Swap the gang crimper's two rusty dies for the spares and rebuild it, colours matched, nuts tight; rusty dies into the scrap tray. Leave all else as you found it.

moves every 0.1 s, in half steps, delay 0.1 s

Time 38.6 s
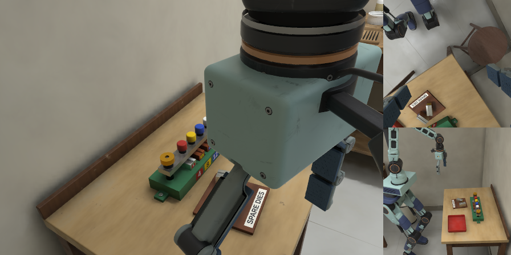C533 R512561291500600500422500438138e584445267

hold
B505499500
B517498500
B529497500
B532497500
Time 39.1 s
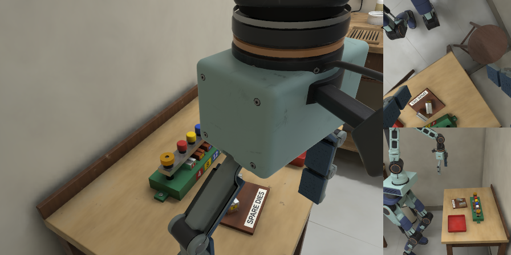C533 R510561295500600500422500438138e582445270

B523498500
hold
hold
hold
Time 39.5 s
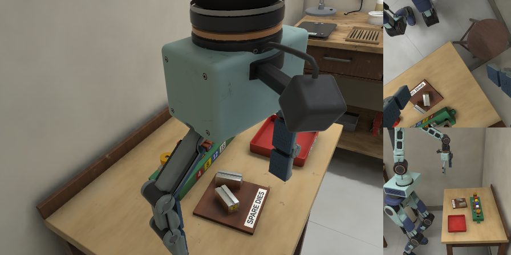C533 R505561302500600499422500438138e577445278

hold
hold
hold
R500502519500516500460
R500504538500534500460
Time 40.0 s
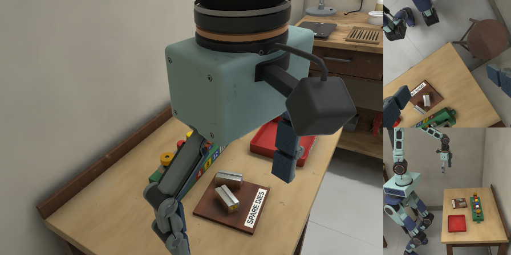C533 R506561301500600500422500438138e577445278

R499506555500548500460
R501508567500558500460
R501512586500576500460
R501514605501592502460
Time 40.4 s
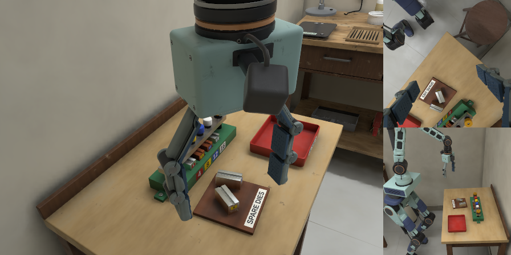C533 R506563313500600499406500467104e574446281

R500514614503600501460
R502516620502606499469
R500518620500606500500
R500518620500606500500
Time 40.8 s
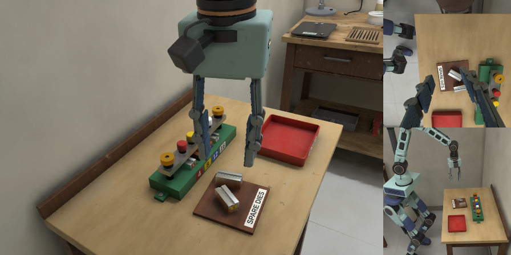C533 R506566337500600500408500540046e565450290

R501518618503606501500
R501518618503606501500
R501520618502604499500
R500522618502604499500
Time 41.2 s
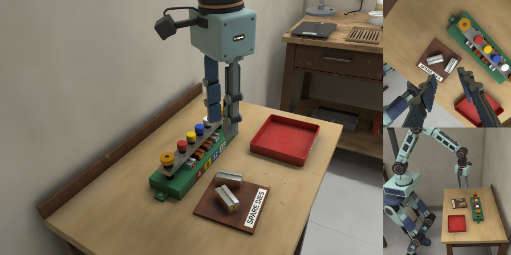C533 R506570363500600499465501594044e554458301

R500524618503606501500
R501526616503606501500
R502530613502602499500
R500530601502592499500
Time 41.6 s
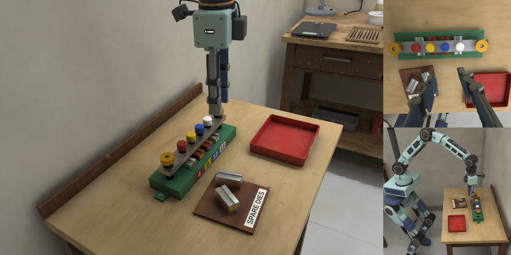C533 R507575388500600499542501591044e543473315

R499528578503574501500
R500524557503556501500
R500524538503540501500
R499524523503530501500e482536510
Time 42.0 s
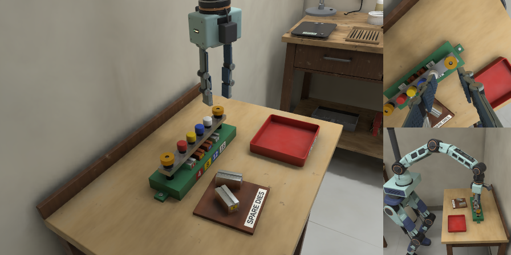C533 R507582406501600499584500554044e539490328

R499514511503516501500e480522498
Re488506496
R500498500500500500500
hold
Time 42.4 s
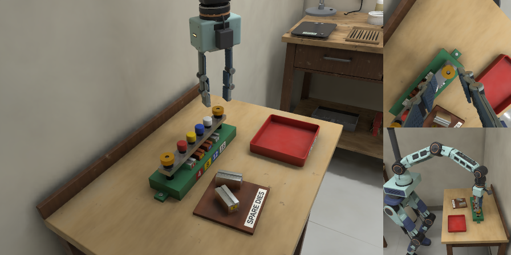C533 R507585409500600500591500541044e537495329

hold
R503518501
R503534501
R503540501
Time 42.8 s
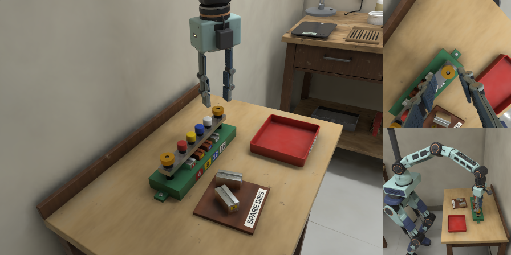C533 R507586409500600500591500541044e536496329

R500532500
R500518500
R501506502
hold
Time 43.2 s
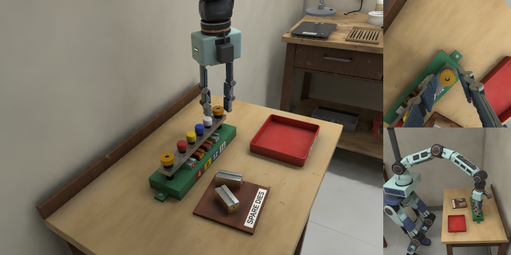C533 R507593410500600499591500541044e536498330

R500500500500500500460
R499500498500500500460
R499498498500500500460
R500498500500500500466
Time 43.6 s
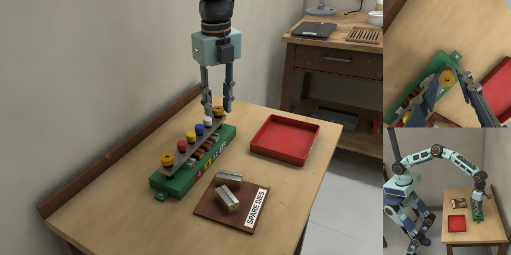C533 R507593410500600499591500541034e536498330

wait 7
R500496500
hold
hold
R500496500500454500500
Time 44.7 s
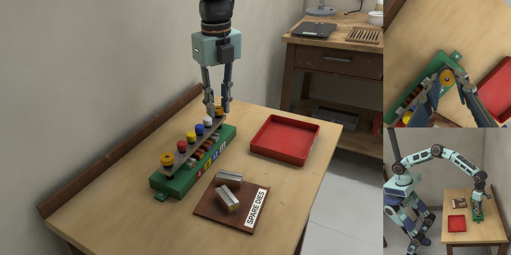C533 R507593409500600499591500541028e536498330

R500496500501406502500
R500496500501386502500
R500496500501386502500
R498496501500386500500
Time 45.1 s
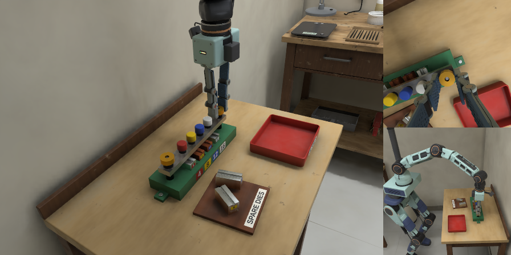C533 R507593410500600500555500583028e538496331

R498496501500386500500
R500496500500384500500
R500496500499386503500
R500496500499386503500
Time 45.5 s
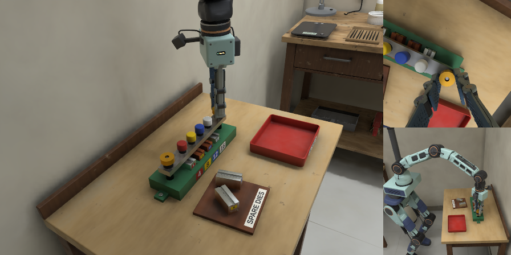C533 R507593410501600500474500596028e542495333

R500496500498386501500
R499496498500386500500
R499496498500386500500
R499496498500386500500
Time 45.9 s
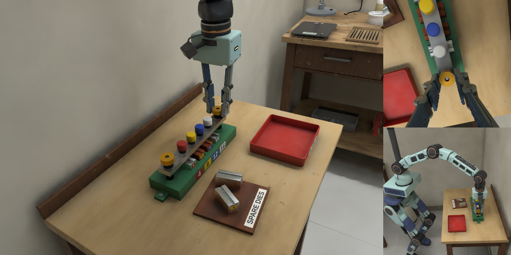C533 R507593410500600500410500543028e546493336

R499496498498386501500
R500496500498386501500
R499496498498386501500
R499496498500386500500
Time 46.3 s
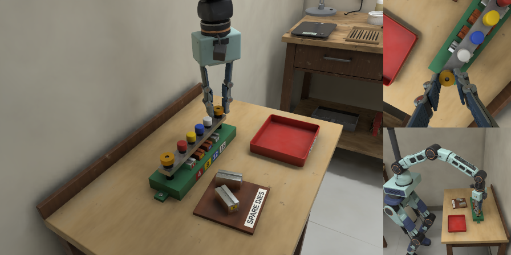C533 R507593410500600500408500460028e550493339

R499496498500386500500
R500496500498384501500
R500496500498386501500
R500496500498386501500
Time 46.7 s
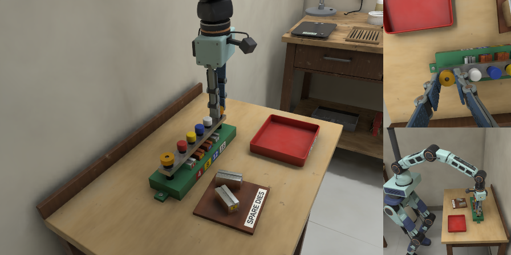C533 R507593410500600500470500405028e554493341

R500496500501386502500
R500496500501384502500
R500496500500386500500
R500496500500388500500
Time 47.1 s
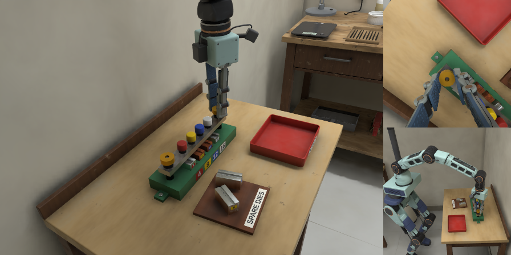C533 R507593410500600500553500415028e559493344

R500496500500386500500
R498496501498386501500
R498496501498386501500
R498496501500384500500
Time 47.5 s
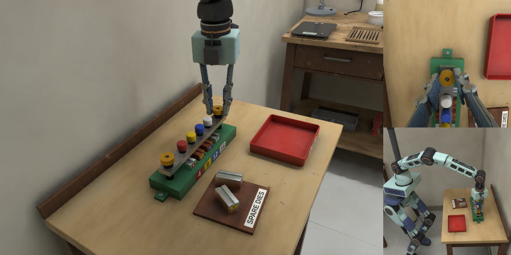C533 R507593410500600500599500483028e562495346

R498496501500394500500
R498496501500434500500
R498496501501476502500
hold
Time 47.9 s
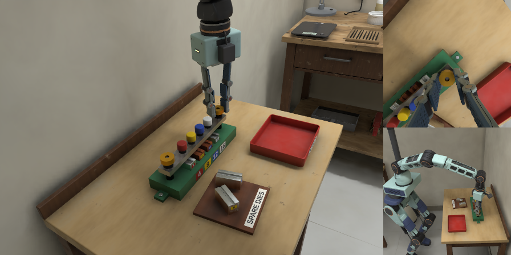C533 R508593410501600499586500552028e565497348

hold
R498496501500502500513
hold
hold
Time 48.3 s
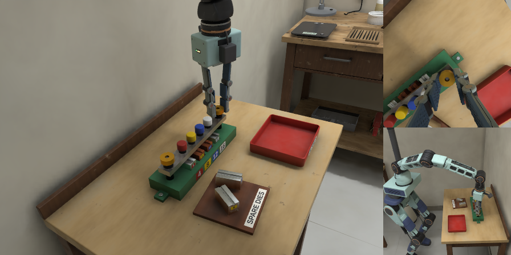C533 R508593410500600499584500554028e566497348

hold
R499502498500508500500
R499502498500550500500
R502500499500594500500
